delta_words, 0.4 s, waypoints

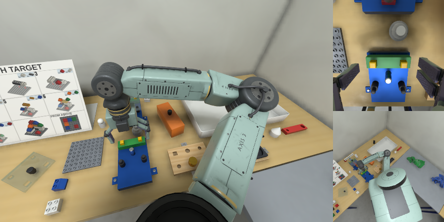R -136 419 283, 0 100 1, 97 -1 23, 114. Base. Camera 485, 0 70 71, 100 0 0

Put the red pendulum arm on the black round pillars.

R right 5 up 17 away 1 tipaway 0 close 40 B500500500
